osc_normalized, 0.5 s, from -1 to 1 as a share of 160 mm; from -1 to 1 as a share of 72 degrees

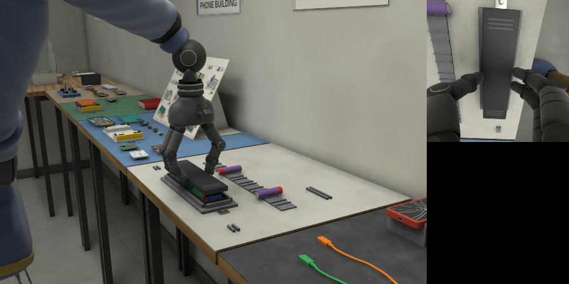R 499 -419 59, 0 0 -100, -99 11 0, 54, tips 0 -40 177, 15 37 178, -15 36 178. Base. Camera -20 -1338 402, 51 82 -25, 84 -54 -3

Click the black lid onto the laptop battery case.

[0.004, 0.003, -0.038, 0.003, -0.006, 0.000, 0.48, 0.000, 0.000, 0.000, 0.000, 0.000, 0.000, 0.000, 0.000, 0.000, 0.000, 0.000, 0.000]
